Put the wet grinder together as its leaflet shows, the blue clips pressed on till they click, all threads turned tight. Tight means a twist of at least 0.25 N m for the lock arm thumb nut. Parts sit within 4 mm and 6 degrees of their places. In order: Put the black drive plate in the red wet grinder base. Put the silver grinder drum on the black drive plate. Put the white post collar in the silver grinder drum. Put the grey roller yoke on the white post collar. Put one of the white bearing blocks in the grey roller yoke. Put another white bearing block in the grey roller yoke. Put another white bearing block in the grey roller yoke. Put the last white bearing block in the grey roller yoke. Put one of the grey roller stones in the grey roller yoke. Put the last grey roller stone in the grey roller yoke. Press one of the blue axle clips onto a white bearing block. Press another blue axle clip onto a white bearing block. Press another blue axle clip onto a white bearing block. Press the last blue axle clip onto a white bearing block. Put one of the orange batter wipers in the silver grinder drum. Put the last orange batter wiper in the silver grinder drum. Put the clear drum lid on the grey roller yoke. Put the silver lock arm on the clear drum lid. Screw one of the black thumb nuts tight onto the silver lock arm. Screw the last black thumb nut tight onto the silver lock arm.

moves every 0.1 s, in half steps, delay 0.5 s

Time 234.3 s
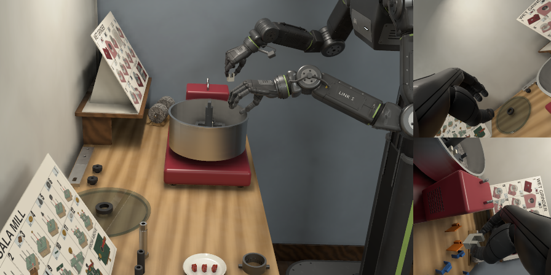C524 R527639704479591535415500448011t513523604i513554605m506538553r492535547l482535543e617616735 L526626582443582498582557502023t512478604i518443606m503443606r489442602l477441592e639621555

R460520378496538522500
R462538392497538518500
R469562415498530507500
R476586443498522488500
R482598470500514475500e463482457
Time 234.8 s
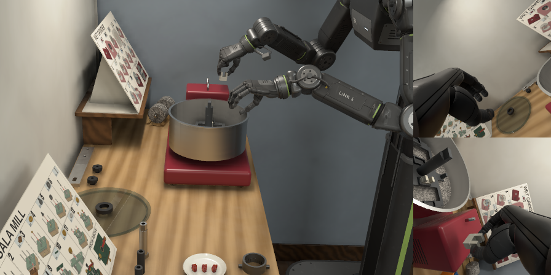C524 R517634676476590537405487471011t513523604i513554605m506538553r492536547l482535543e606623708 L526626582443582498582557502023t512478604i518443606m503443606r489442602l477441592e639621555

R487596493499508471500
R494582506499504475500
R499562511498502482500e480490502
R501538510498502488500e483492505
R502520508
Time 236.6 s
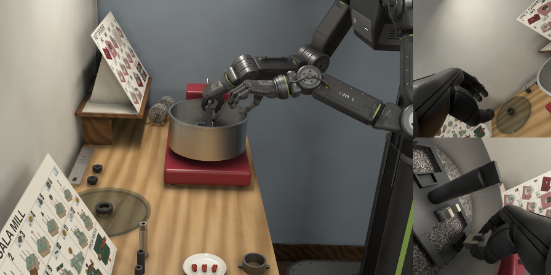C524 R510659660497591541400500494011t513523604i513554605m506538553r492536547l482535543e596620688 L526626581443582498582557502023t512478604i518443606m503443606r489442602l477441592e639621555

R508510504491502519500
R509510503492502521500
R508508504493502519500
R507510502
R503510501498500507500
R503510501
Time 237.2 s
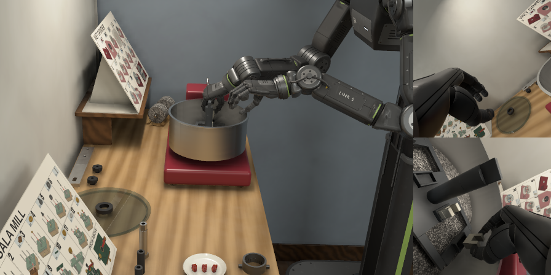C524 R510660660491592539400492495011t513523604i513554605m506538553r492536547l482535543e598621690 L526626581443582498582557502023t512478604i518443606m503443606r489442602l477441592e639621555

R506508505
R508504506
R504504505504500492500
R498504501508500485500
R493506498510500478500
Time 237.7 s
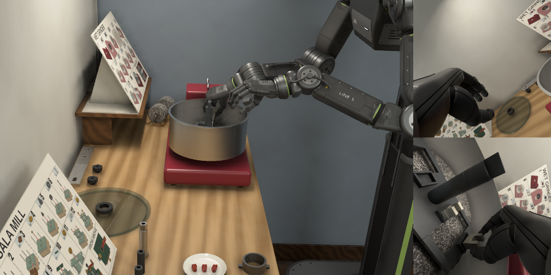C524 R511662661484592537401485495011t513523604i513554605m506538553r492536547l482535543e602623691 L526626581443582498582557502023t512478604i518443606m503443606r489442602l477441592e639621555

R492508496511500476500
R493508498509500481500
R498508501
R503500503497500505500
R506498505496500508500
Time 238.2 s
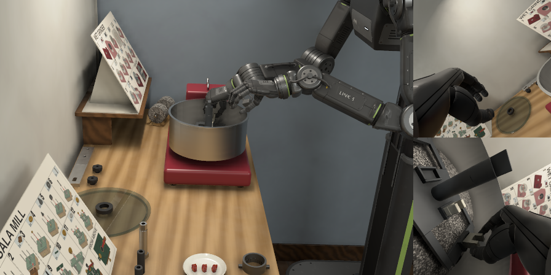C524 R511663661490591540401491495011t514523604i513554605m506538553r492536547l482535543e600622690 L526626581442582498582558502023t512478604i518443606m503443606r489442602l477441592e639621555

Rt500515496i502488497r499501500
R503500503
hold
hold
R501502504499500498500i502486496
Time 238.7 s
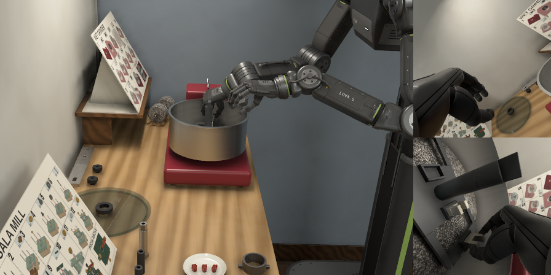C524 R511663660494591542400496495011t513522604i513554604m506538553r492536547l482535543e597621688 L526626581443582498582557502023t512478604i518443606m503443606r489442602l477441592e639621555

R501502502502500493500
R499504503501502491500
R499508503502502493500
R501510502
hold
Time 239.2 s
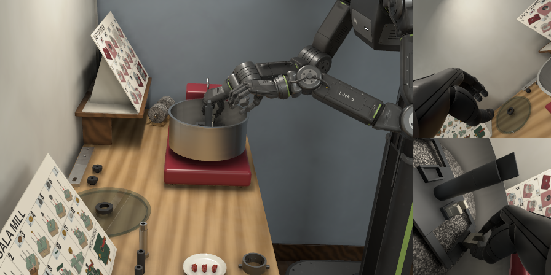C524 R511663660494591542400496495011t513523604i513554605m506538553r491536547l482535543e598621688 L526626581443582498582558502023t512478604i518443606m503443606r489442602l477441592e639621555

hold
hold
Rt501509498i502492498
Rt500501500i500499500
Rt500499500i500501500
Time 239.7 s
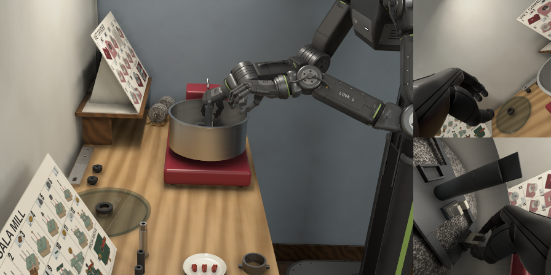C524 R510664660498590543400499496011t512523604i513554605m506538553r491536547l482535543e596620687 L526626581442582498582558502023t512478604i518443606m503443606r489442602l477441592e639621555

Rt500499500i500501500
Rt500499500i500502500
Rt500498500i500502500
Rt500496500i500505500m500499503r500499502l500500501
Rm500499506r500498503l501498503
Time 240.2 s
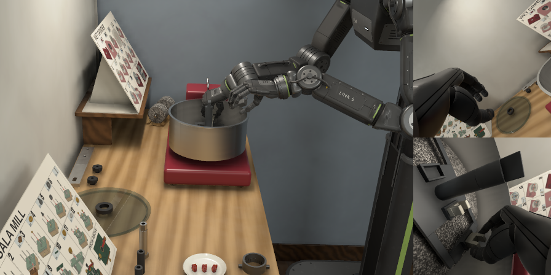C524 R510665660498590543400500496013t512521604i512556605m506538553r491536547l482535543e596620687 L526626581443582498582557502023t512478604i518443606m503443606r489442602l477441592e639621555

Rt500498500m500498506r500498506l500498504
Rt500497500i500504500m500499506r500500504l500499502
Rr500500502l500500501
Rr500500502l501500501
Rm499501501
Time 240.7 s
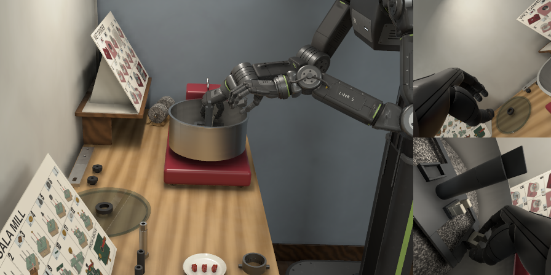C524 R510665660498590543400500496020t512517604i512561605m506537557r491535549l482534545e596620687 L526626581443582498582558502023t512478604i518443606m503443606r489442602l477441592e639621555

R501498502l500500501
R499496503m500500501r500500502l500500501
Rl500500501
R499496503l500500501
Rl500500501
Rl501500501
Rl501500501
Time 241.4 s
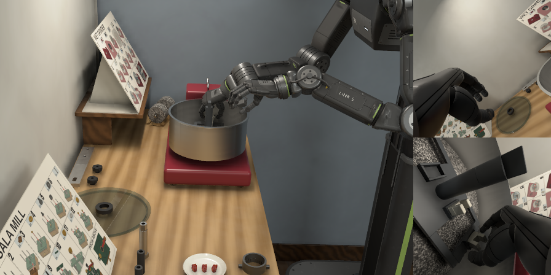C524 R510665660498590543400500496024t512514604i512565605m505537562r491534554l482533548e596620687 L526626581443582498582557502023t512478604i518443606m503443606r489442602l477441592e639621555

hold
R503500501501498502500t500502500i500498500
R504498501500494506500t501505500i501495500
R508498500499488511500t500502500i500498500
R511496501498482515500
R511498501499480517500t500499500
R509498501498484515500
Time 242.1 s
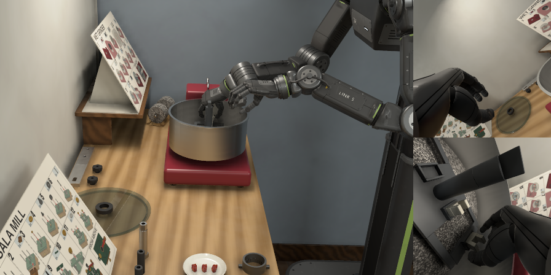C524 R510664661498590543400500496023t512514604i512565605m506536562r491534555l482533550e596620687 L526626581443582498582557502023t512478604i518443606m503443606r489442602l477441592e639621555

R507498502499488511500
R504498501498492507500
R503498501499496504500
hold
Rt500503500i500497500
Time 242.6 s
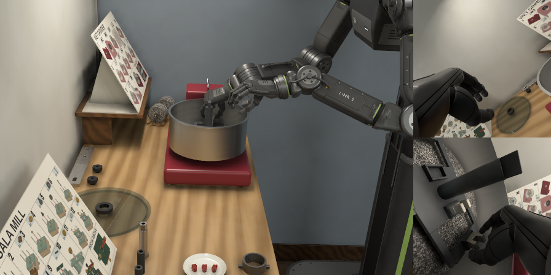C524 R511664660486590542401491486020t512516604i513562605m506536562r491534555l482533550e600622692 L526626581443582498582558502023t512478604i518443606m503443606r489442602l477441592e639621555

Rt500505500i500495500
Rt500505500i500495500
Rt500505500i500495500
Rt500504500i500495500
Rt500501500i500498500
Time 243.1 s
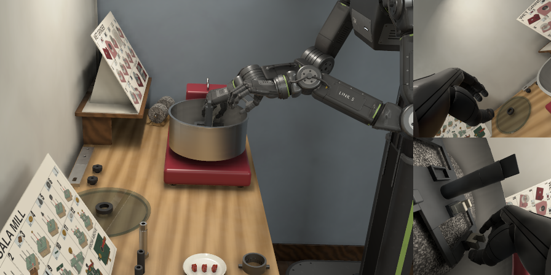C524 R511664660481589541403487482020t512516604i513562605m506536562r491534555l482533550e602623693 L526626581443582498582557502023t512478604i518443606m503443606r489442602l477441592e639621555

Rt501506498i501493498m500500499r500500499
Rt501512496i502488496m500500497r500500497l500500498
Rt501515495i502486495
Ri502487496m500500497l501500498
Rt501514496i502486496m500500497r500500498l501501498
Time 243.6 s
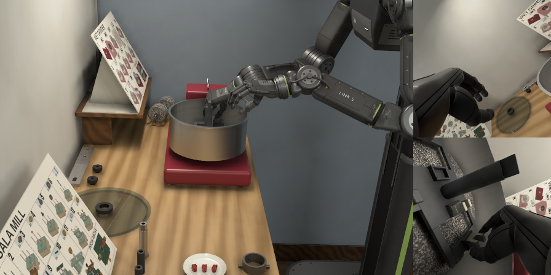C524 R511664660481589541403487482013t512521605i512557606m506536562r491534555l482533550e602623693 L526626581443582498582557502023t512478604i518443606m503443606r489442602l477441592e639621555

Rr500500498
Rm500500497r500500498l500500498
hold
Rm500500497r500500498l500500498
R503496501
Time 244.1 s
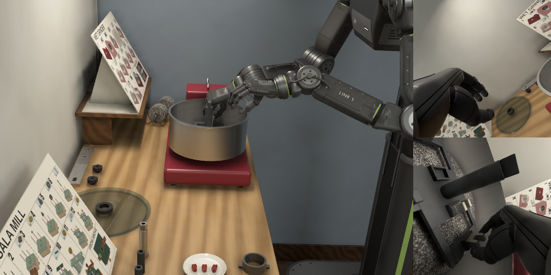C524 R511664660481589541403487482010t512523604i513555605m506536559r491534553l482533547e602623693 L526626581443582498582557502023t512478604i518443606m503443606r489442602l477441592e639621555

R503490501
R503486501m500501499r500501498l500501499
R503484501
R503488501
hold
R501496502
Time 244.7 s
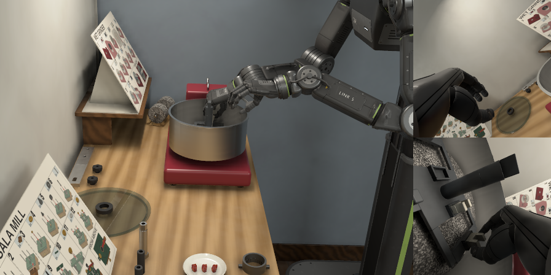C524 R511664660481589541403487482010t512523604i513556605m506536554r492534549l482534544e602623693 L526626581443582498582557502023t512478604i518443606m503443606r489442602l477441592e639621555

hold
hold
hold
hold
R500498500507504496500
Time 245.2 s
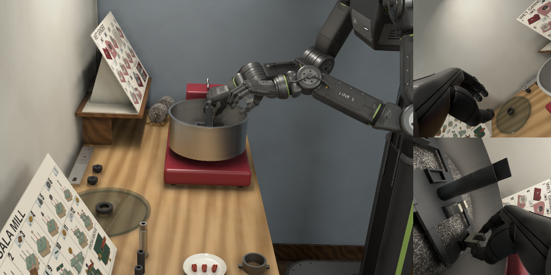C524 R511661660481589541403487482011t512523604i513555605m506537553r492535548l482535543e602623694 L526626581443582498582557502023t512478604i518443606m503443606r489442602l477441592e639621555

R497498499513506489500
R497498497521510485500
R494498495522510485500
R496500495519510486500e465480469
R497500499513508489500
R500504500
R501508502
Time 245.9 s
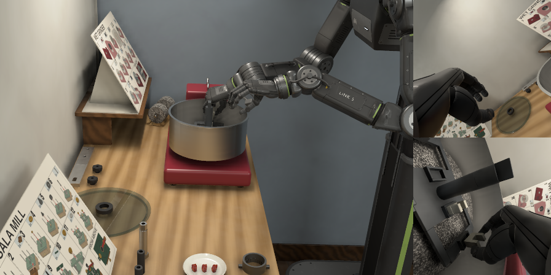C524 R510661660486587546402493484011t512523604i513555605m506537553r492535548l482535543e599622691 L526626581443582498582557502023t512478604i518443606m503443606r489442602l477441592e639621555

R504506499502500499500e489494504
R506504498499500498500e488494510
R503502501489500493500t503513497m500501499r500501499l500501499
R500504506481500485500
R495504512473500481500
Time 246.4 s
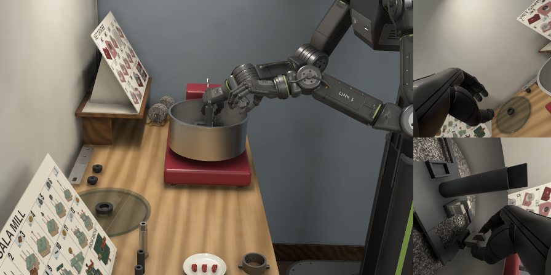C524 R510662660495583555401501489011t512523604i513555605m506537553r492535548l482535543e594619686 L526626581443582498582557502023t512478604i518443606m503443606r489442602l477441592e639621555

R493506513471500480500
R495506510479500486500
R498506507487500492500
hold
hold
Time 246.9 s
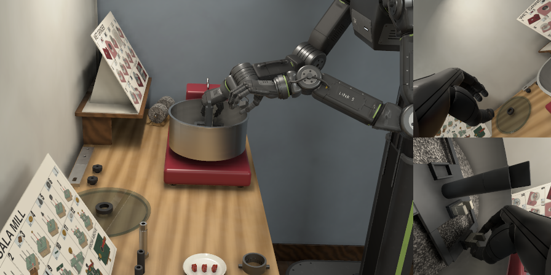C524 R510664660501589546401508488011t513523604i513555605m506538552r492536547l482536542e592618688 L526626581443582498582557502023t512478604i518443606m503443606r489442602l477441592e639621555

hold
R499500503500496500500
R496498501500492500500
R492498502500490500500
R492498502500488500500
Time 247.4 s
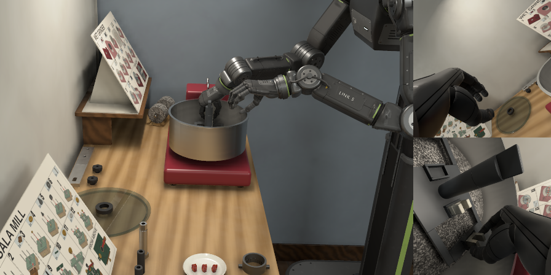C524 R509665661506592539402512488011t513523604i513555605m506538552r492536547l482536542e592618689 L526626581443582498582557502023t512478604i518443606m503443606r489442602l477441592e639621555

R494498502500490500500
R496500501500492500500t501511497i502490497
Rt500504499i500496499
R501498502t500499500i500501500
Rt500499500i500501500
Rt500498500i500502500
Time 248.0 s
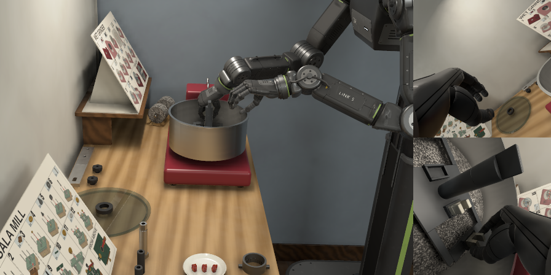C524 R508665661504592540402512482011t513523604i513555605m506538552r492536547l482536542e591617691 L526626581443582498582557502023t512478604i518443606m503443606r489442602l477441592e639621555

Rt500498500i500502500
Rt501496500i500504500
Rm500499502r500500501l500500501
Rt500498500m500498506r500497503l501498503
Rr500498505l501498505
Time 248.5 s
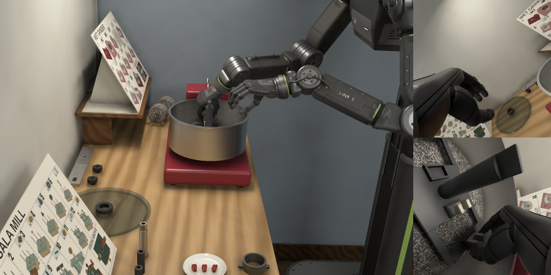C524 R507665661503592540403512479014t513521604i513557605m506538552r492536547l482536542e591617691 L526626581443582498582557502023t512478604i518443606m503443606r489442602l477441592e639621555

Rt499499500i500501500m500499506r500499503l500499503
Rm499500504r500500502l500498503
Rm499500503r500500502l500499502
Rm500500502l501499502
Rr500500502
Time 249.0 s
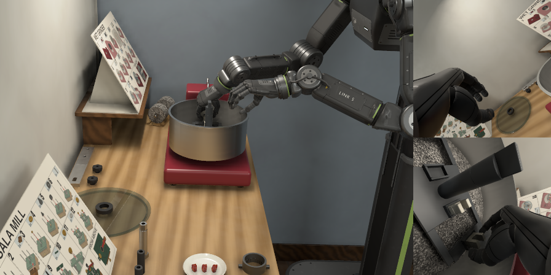C524 R507665661503592540403512479019t513517604i513561605m506536557r492534550l482534545e591617691 L526626581443582498582557502023t512478604i518443606m503443606r489442602l477441592e639621555

Rr500500502l500500501
Rl500500501
R503486501t500497500i500502500
R503462503499500503500r500500501
R506430506499500509500i500502500
R508398512499500517500
R512378517500500525500e520512523
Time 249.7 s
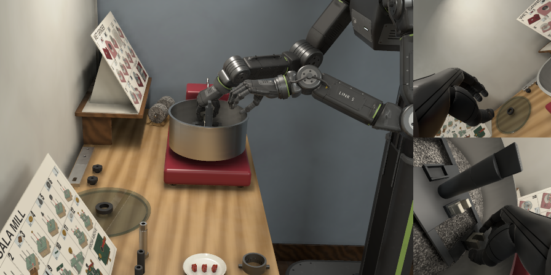C524 R507665661503592540403512479020t512516604i513562605m506536562r492533554l482532549e591617691 L526626581443582498582557502023t512478604i518443606m503443606r489442602l477441592e639621555

R514366525499500532500e538520501
R522376543498502532500e550526499
R530398570493504530500e557526520
R539436597486508521500
R543476618479508513500
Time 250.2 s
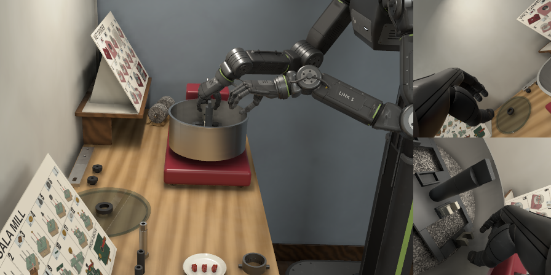C524 R508653661498592539402506479024t512514604i513564605m506536562r492533555l482532550e592618694 L526626581443582498582557502023t512478604i518443606m503443606r489442602l477441592e639621555

R547508630475510506500
R549526636473510502500
R548538634473510502500
R546544632473508502500
R540554628471510501500
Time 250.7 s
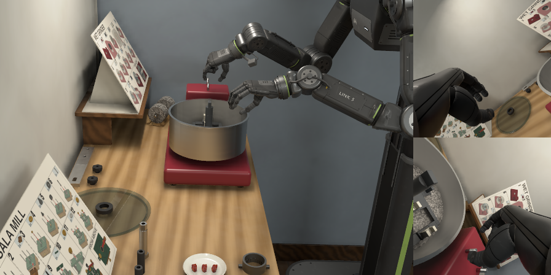C524 R512632673480592534403486482024t512514604i513564605m506536562r492533555l482532550e604624700 L526626581443582498582557502023t512478604i518443606m503443606r489442602l477441592e639621555

R534564623468512499500
R526576616465514496500
R520586609462516493500
R513598601459518490500
R505606595459520490500
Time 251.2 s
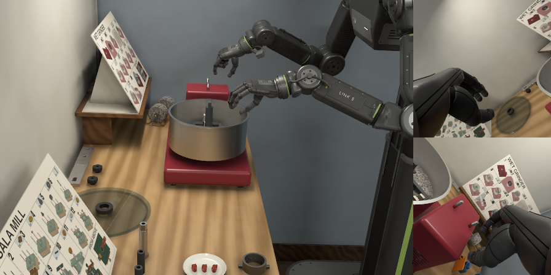C524 R522640702480597514402481492024t512514604i513564605m506536562r492533555l482532550e622624718 L526626582443582498582558502023t512478604i518443606m503443606r489442602l477441592e639621555

R501610590459522490500
R500612586459522490500
R500604580461520489500
R501592569466516492500
R500572554475512493500
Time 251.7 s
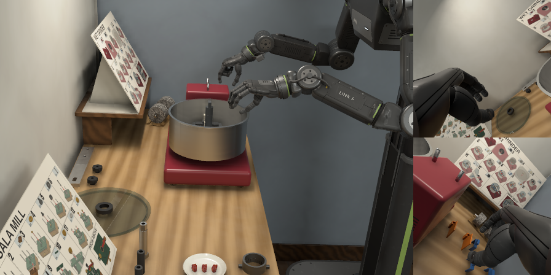C524 R526656722485599492401485505024t512514604i513564605m506536562r492533555l482532550e630621727 L526626582443582498582557502023t512478604i518443606m503443606r489442602l477441592e639621555

R500552540482510495500
R501532523489506497500
R502516512
hold
hold
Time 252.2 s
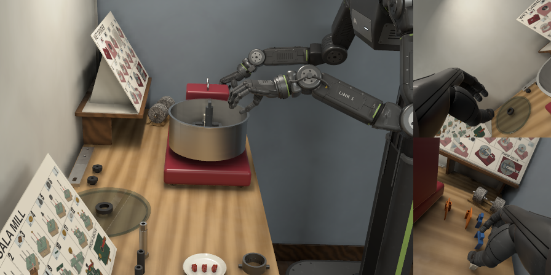C524 R525678737489594466402496521024t512514604i513564605m506536562r492533555l482532550e622618732 L526626582443582498582557502023t512478604i518443606m503443606r489442602l477441592e639621555

hold
hold
hold
R501498497
R503498495
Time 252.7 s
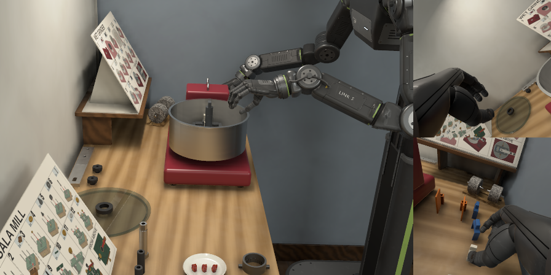C524 R525684741489591460403499525024t512514604i513564605m506536562r492533555l482532550e618618732 L526626582443582498582557502023t512478604i518443606m503443606r489442602l477441592e639621555

hold
hold
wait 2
R502516499
R502534499499502498500t500503500i500497500
R502548499t500504500i500496500
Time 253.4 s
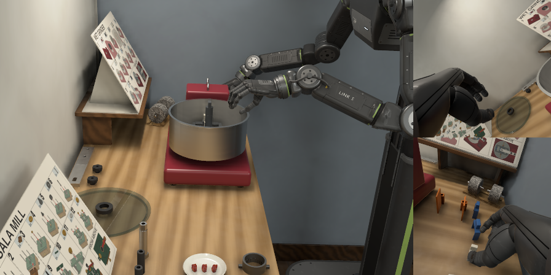C524 R525684741489591461403499525024t512514604i513564605m506536562r492533555l482532550e618618732 L526626582443582498582557502023t512478604i518443606m503443606r489442602l477441592e639621555

R500550500t501509499i501492499m500500498r500501498l500501499
R501542502t500504500i500496500m500501500r500501500l500500501
R501530502t500503500i500496500r500500501l500500501
R503518501t500502501i500497501
Ri500496500m500500501
R502502499t500503500i500495500
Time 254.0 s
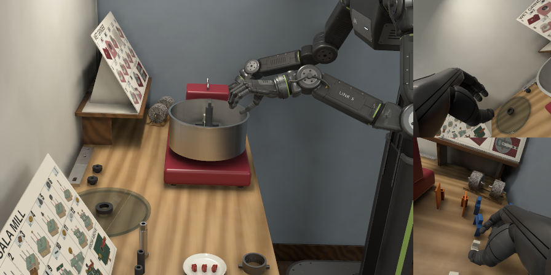C524 R525690741490591460403500525018t513518604i513560605m506536562r492534555l482533549e614618729 L526626582443582498582557502023t512478604i518443606m503443606r489442602l477441592e639621555

Ri500497499
Rt500508498i501492498m500500499r500500498l500500499
Rt501514496i502487496m500500497l501500498
Rt501515495i502485495r500500497
Rt501515496i502485495m500500497l501500498
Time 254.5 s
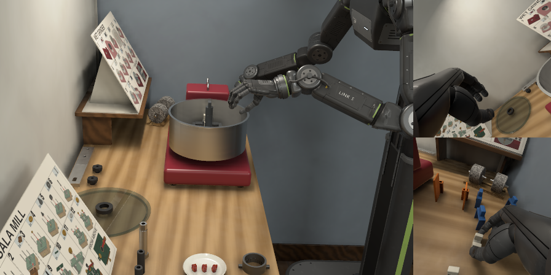C524 R525695741490591460403500525012t513521605i513556606m506537562r492534556l482533550e611618728 L526626582443582498582558502023t512478604i518443606m503443606r489442602l477441592e639621555

R501486497m500500497r500500498l501500498
R500462492r500500498
R497434478m500500497r500500498l500500498
R493410456
R490394434m500500497r500500498l500500498
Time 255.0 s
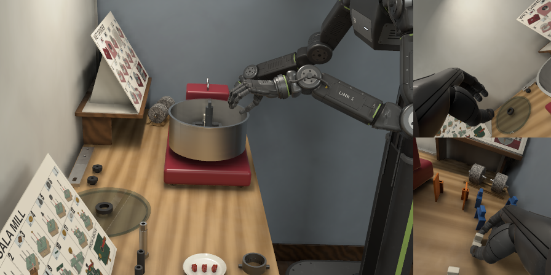C524 R525695741490591460403500525010t513523604i513554605m506537559r492534553l483533548e611618728 L526626582443582498582557502023t512478604i518443606m503443606r489442602l477441592e639621555

R486386421
R484382415m500500498r500500498l500501498e525510486
R481382414
R482380416
R482382416m500501499r499501499l500501499
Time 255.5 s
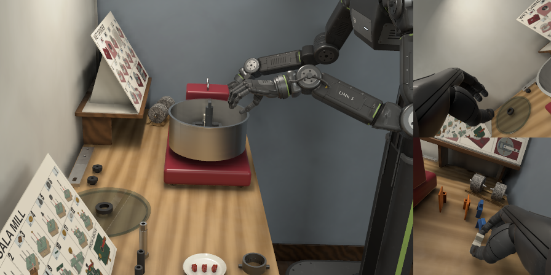C524 R524682736490592461403500525010t513523604i513554605m506537555r492533551l482533546e619619730 L526626582443582498582558502023t512478604i518443606m503443606r489442602l477441592e639621555

R484382417
R484382415
R483382413
R484386409r500501499l500501499e445496486
R485398398e440484504
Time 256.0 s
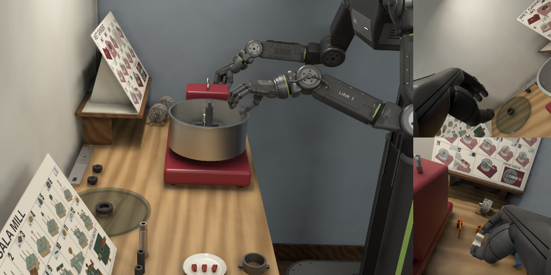C524 R520658719490592461403500526010t513523604i513554605m506537553r492534549l482534544e622620727 L526626582443582498582557502023t512478604i518443606m503443606r489442602l477441592e639620555

R489416386e435474520
R495440376500498500500e436468522
R500466366500496500500e435470514
R504488360e440480489
R508506357498496501500
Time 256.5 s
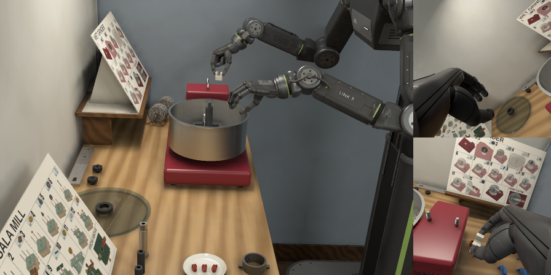C524 R516633698490592461403500526010t513523604i513554605m506538553r491535547l482535542e613620724 L526626582443582498582557502023t512478604i518443606m503443606r489442602l477441592e639621555

R508514357498496501500
R510518357498494501500
R510520357
R510520357e467504414
R510520357498496501500e452488433
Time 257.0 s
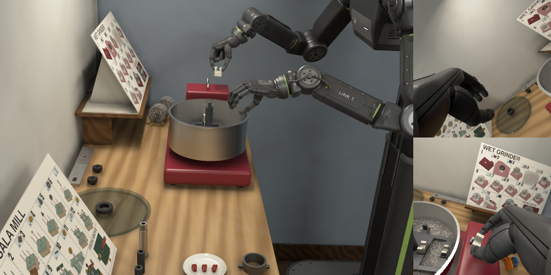C524 R515628670490592461403500524010t513523604i513554605m506538553r491535547l482535542e601616724 L526626582443582498582557502023t512478604i518443606m503443606r489442602l477441592e639621555

R510520358500496500500e437472446
R505528362500496500500e430462451
R499542368500496500500e439464439
R487562387498494501500e459474431
R477586413498494501500e480486431
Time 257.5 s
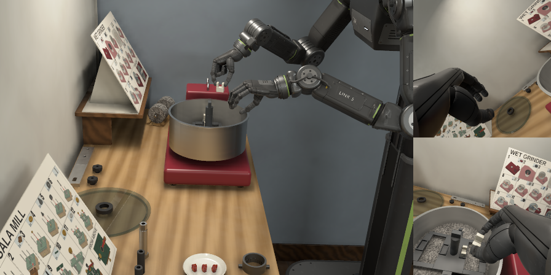C524 R516632643492591460402500522010t513523604i513554605m506538553r491535547l482535542e594618706 L526626581443582498582557502023t512478604i518443606m503443606r489442602l477441592e639621555

R470596444498494501500e492492442
R469596474498494501500e497494457
R471580494e497494471
R478560505
R486538509
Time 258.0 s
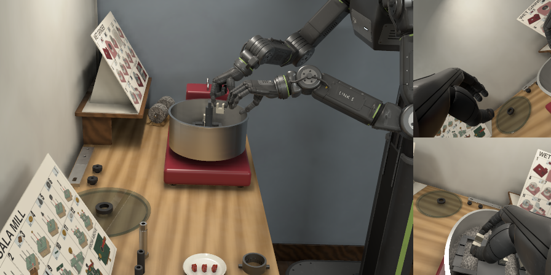C524 R515642617493592461402501518010t513523604i513554605m506538553r491535547l482535542e583612693 L526626581443582498582557502023t512478604i518443606m503443606r489442602l477441592e639621555

R494520508
R499508504500500500500
hold
hold
hold
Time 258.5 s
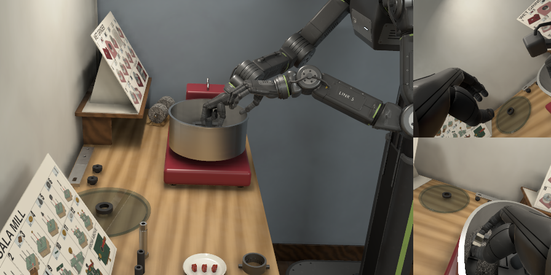C524 R509658613494591460401501516010t513523604i513554605m506538553r491535547l482535542e583611687 L526626581443582498582557502023t512478604i518443606m503443606r489442602l477441592e639620555

hold
R501498504
hold
R502498506
hold
R501498504
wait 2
R503498501503496503500
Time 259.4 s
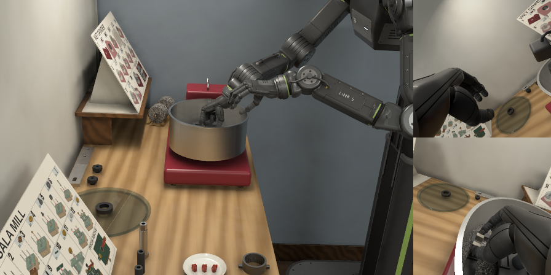C524 R509659614494591460401501516010t513523604i513554605m506538553r491535547l482535542e583611687 L526626581443582498582557502023t512478604i518443606m503443606r489442602l477441592e639620555

R504500499507492508500
R506502498513486515500
R505504496519480519500
R507504496522478523500
R505502496521478521500
R505502496518482517500
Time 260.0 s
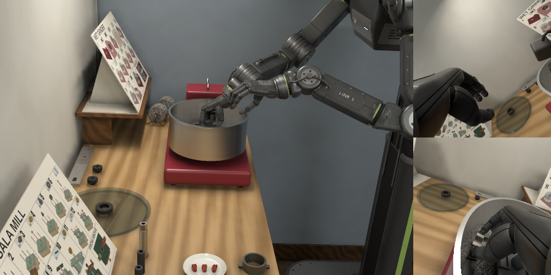C524 R509659614493592461401499514010t513523604i513554605m506538553r491535547l482535542e583611687 L526626581443582498582557502023t512478604i518443606m503443606r489442602l477441592e639620555

R504502499512486513500
R504504501507492508500
R503508501
R504508501
R506506498
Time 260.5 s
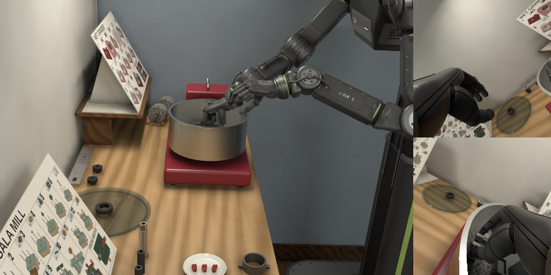C524 R509660613485595473401484499010t513523604i513554605m506538553r491535547l482535542e582611687 L526626581443582498582557502023t512478604i518443606m503443606r489442602l477441592e639620555

R506504500494500495500
R501504504486500488500
R497506509478500482500
R492508513474500479500
R492508513477500480500
